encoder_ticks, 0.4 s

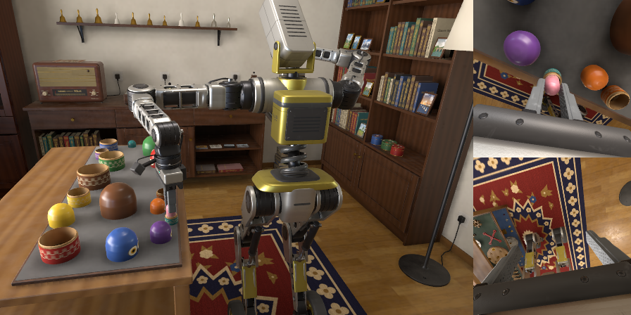R joints 114 38 -91 108 -67 97 -109, 383 -127 252, 0 0 -100, 0 -100 0, 110. L joints 90 93 98 107 -88 -83 -96, -261 438 67, 0 0 -100, 97 25 0, 25. Torso joints 361. Camera -1054 415 519, 91 -19 -36, -19 -98 3
3349,2484,1015,3280,1283,3156,812,110,3069,3109,3160,3265,1048,1105,961,25,361

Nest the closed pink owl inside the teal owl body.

3349,2484,1015,3280,1283,3156,812,110,3088,3113,3174,3260,1059,1136,960,22,361
